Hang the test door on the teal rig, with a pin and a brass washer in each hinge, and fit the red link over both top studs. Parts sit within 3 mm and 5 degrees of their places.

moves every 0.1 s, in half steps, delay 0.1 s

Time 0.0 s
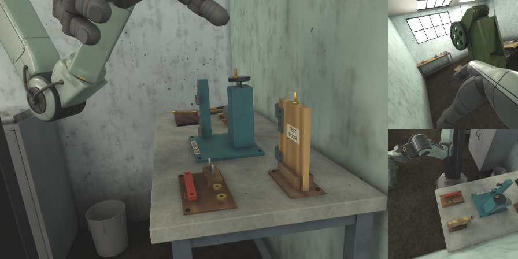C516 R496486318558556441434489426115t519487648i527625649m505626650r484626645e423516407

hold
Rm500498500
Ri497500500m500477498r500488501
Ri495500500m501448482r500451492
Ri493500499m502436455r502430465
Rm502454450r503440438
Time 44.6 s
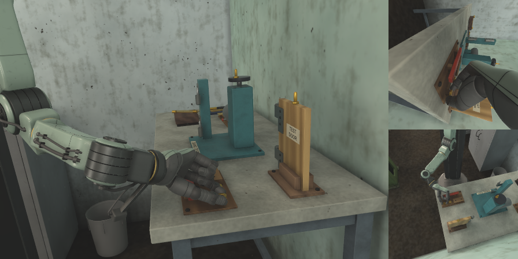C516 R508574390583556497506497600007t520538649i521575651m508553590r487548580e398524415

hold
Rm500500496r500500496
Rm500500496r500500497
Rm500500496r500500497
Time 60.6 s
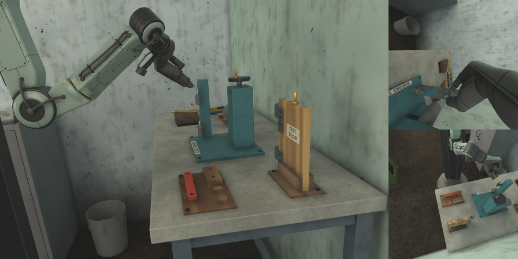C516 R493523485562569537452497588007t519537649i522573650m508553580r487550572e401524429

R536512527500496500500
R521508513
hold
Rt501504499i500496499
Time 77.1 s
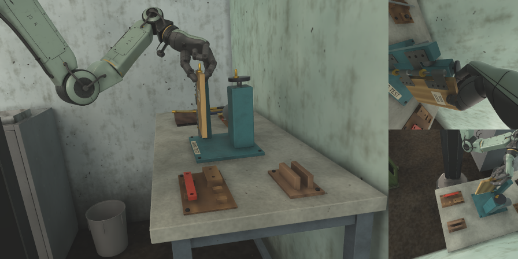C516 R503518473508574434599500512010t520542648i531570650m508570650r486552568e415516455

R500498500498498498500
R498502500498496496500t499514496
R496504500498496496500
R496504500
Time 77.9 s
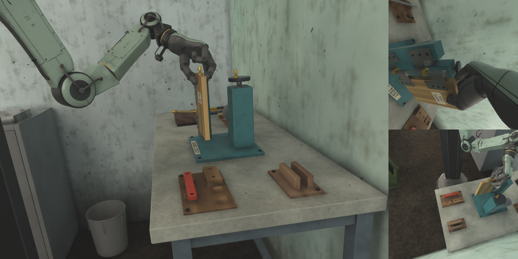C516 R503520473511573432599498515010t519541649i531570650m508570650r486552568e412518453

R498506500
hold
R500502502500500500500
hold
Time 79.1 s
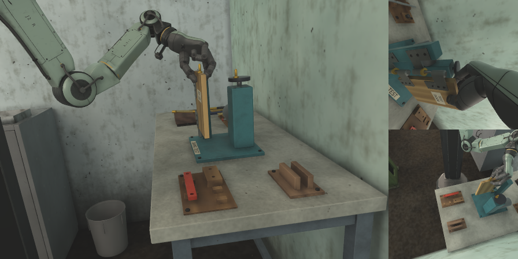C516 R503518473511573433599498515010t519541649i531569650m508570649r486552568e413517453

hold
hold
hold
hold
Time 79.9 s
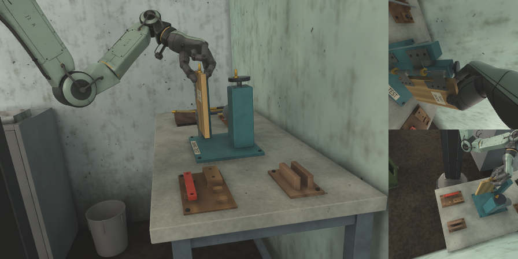C516 R503518473511573433599498515010t519541649i531569650m508570650r486552568e413517453

R500500500498502500500
R502502502498504498500
R502502502498504498500
R500502502498504500500
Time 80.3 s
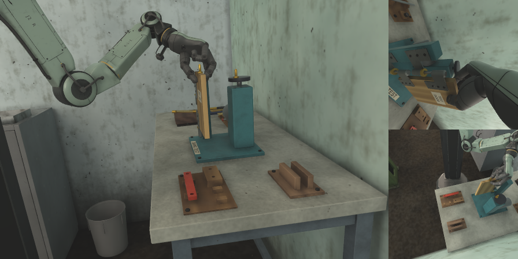C516 R504519473511572432599497513010t519541649i531569650m508570650r486552568e413517454

R500502502
R500504500
R498508500
R498510500
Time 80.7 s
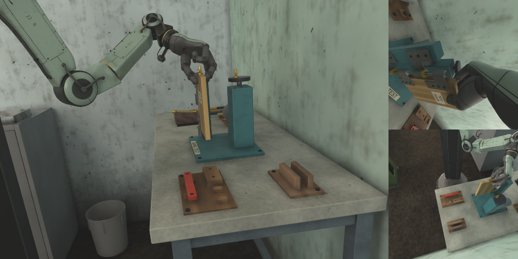C516 R504520473510572431599498511010t519541649i531569650m508570650r486552568e413517454

hold
R500500500
hold
hold
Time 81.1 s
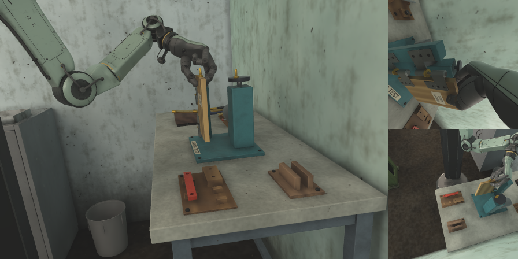C516 R504521473510572431599498511010t519541649i531569650m508570650r486552568e413517454

R498504502
R498510502
R498512502
R500510502
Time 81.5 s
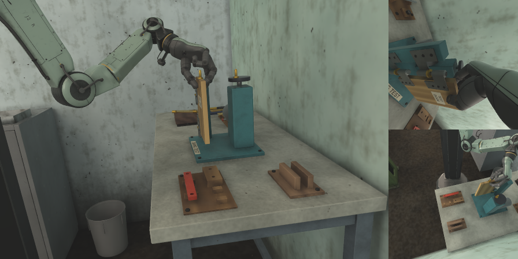C516 R503524474510572431599498511010t519541649i531569650m508570650r486552568e412518453

R500506502
hold
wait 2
R498500500t501508498i499496499m500496499
Rt499500500i500499500m500499500
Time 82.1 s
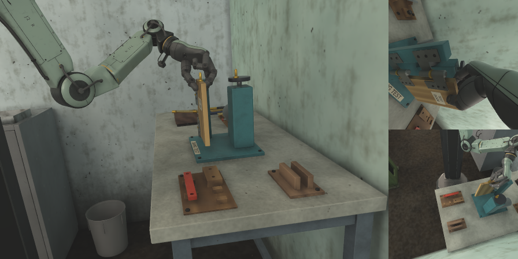C516 R504525474510572431599498511010t519541649i531569650m508570650r486552568e412518453

R500498500t500499500i500501500m500501500
hold
Rt500500499i500501500m500501500
Rt500499500i500501500m500501500
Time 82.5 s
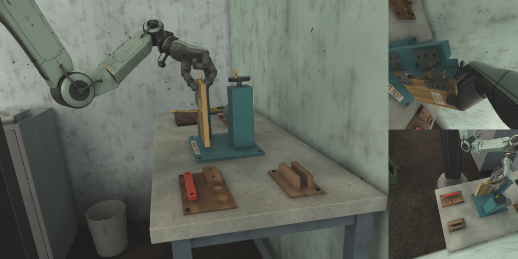C516 R504525474510572431599497511014t519539649i531571650m508571650r486552568e412518453

Rt500495500i500505500m500505500r500500501
Rt500492500i500509500m500508500r500498505
Rt500494500m500508500r501497508
Rr501497508
Rr500499506
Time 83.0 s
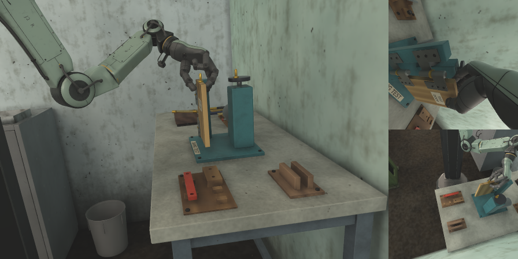C516 R503525474510572431599498511028t519532649i531579650m508579650r486550573e412518453

Rr500500504
hold
hold
R500476500
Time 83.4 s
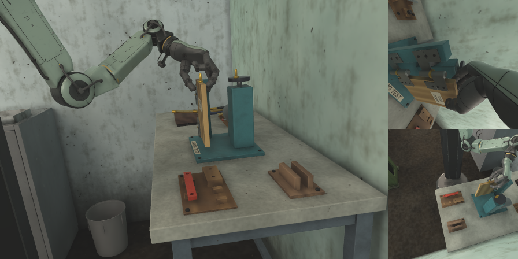C516 R503525474510572431599498511030t519531649i531580650m508581650r487549579e412518453

R498452500
R492430499
R488420499
R484432497
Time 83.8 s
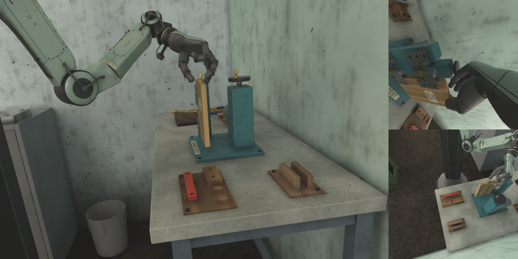C516 R503515474510572431599497512030t519531649i531580650m508581650r487549579e414516456

R484452497
R492476497
R498492500
hold
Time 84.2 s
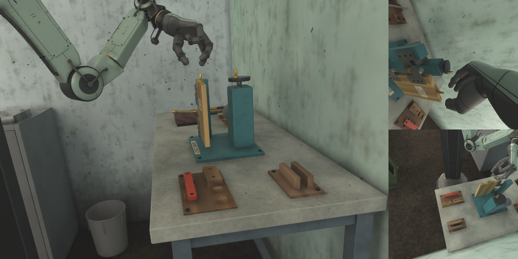C516 R500504473510572431599497512030t519531649i531580650m508581650r487549579e417514459

hold
Ri500501500
Rt500496501i499507501m500496497
Rt500482503i496521503m499481483
Rt501469501i495534501m499475464
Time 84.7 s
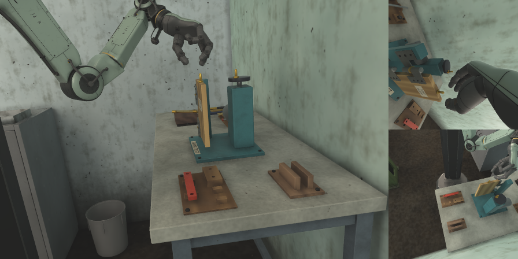C516 R500504473510572431599498511031t519531649i531582650m508580649r487549579e417514459

Rt501464498i492534497m500479452
Rt501472496i493523495m501491460
Ri494511497m501497481
Rm500499493
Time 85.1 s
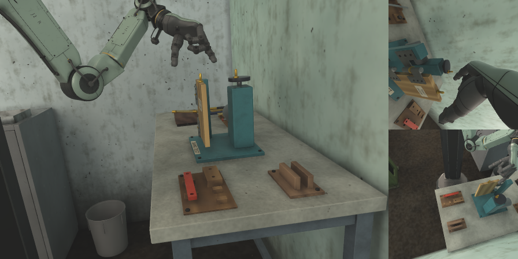C516 R500504473510572431599498511075t520493649i523621650m507553599r487549579e417514459

Rm500500496
hold
R500500496t500502501i500493502
R498504478t500505501i500490501
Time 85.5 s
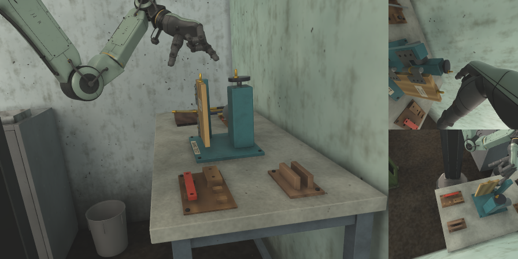C516 R500504473510572431599498511083t520487647i520625648m508553590r487549579e417514459

R495510456t500508501i500488501
R491520433t500510501i500489500
R488528417t500510500i500490500
R488536411i500489500
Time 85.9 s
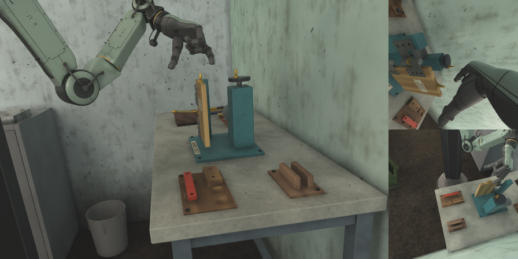C516 R498508462510572431599498512066t520496649i520610650m508553590r487549579e411519449

R488542413500500498500t500505498i500489500
R488550417t499503498i499489500
R487556421500500500500t499506500i499489500
R489562425502500500500t500509500i500489500
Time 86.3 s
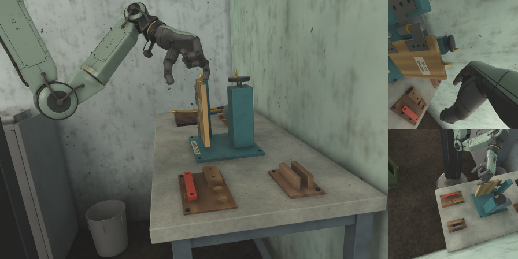C516 R496516445510572431599497511053t520503648i520597650m508553590r487549579e403523439

R491568431t500511500i501489500
R492574437t500511500i501489500
R492578441t500511500i501493500
R492582443t500511500i500495500
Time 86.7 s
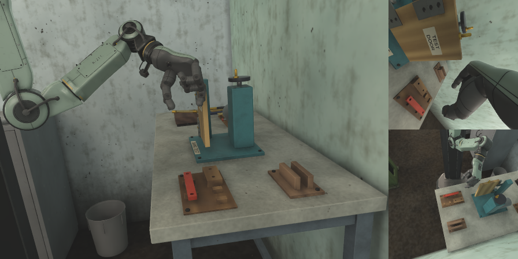C516 R494531429510573432599497511035t519515649i520584650m508552589r487549579e389525429

R492582447t500511500i500496500
R491580449500500498500t500511500
R493574451t500503500i500499500
R495558462t501503499i501494499m500500499
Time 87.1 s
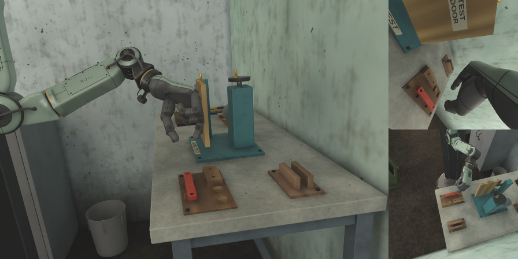C516 R492549417510573432599497511018t519528649i521578650m508552589r487549579e377525424

R498540476t500501500i500499500m500500501
R499522488t500504500m500500501
Rm500500501
Rt500501500i500499500
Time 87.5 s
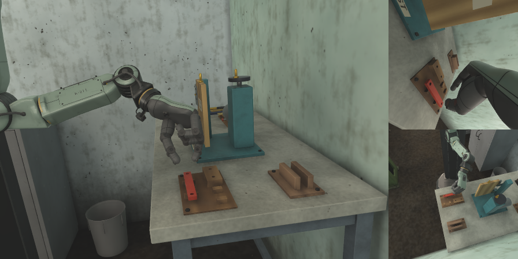C516 R491559411510573432599496511014t520531648i521576650m508552590r487549579e372525424

Rt501506499i501493498m500500497r500500498
Rt500502500i500501500m500500499r500500501
hold
Rm500500501
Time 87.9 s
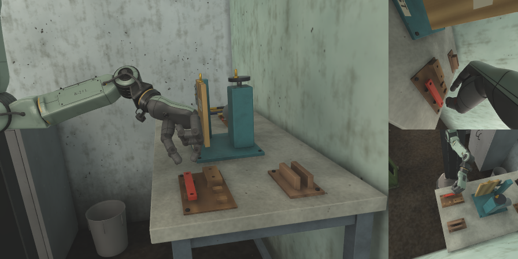C516 R491559411510573432599496511008t520536648i521573649m508552588r487549578e372525424

Rm500500501
R500502500
R502520494
R503540488
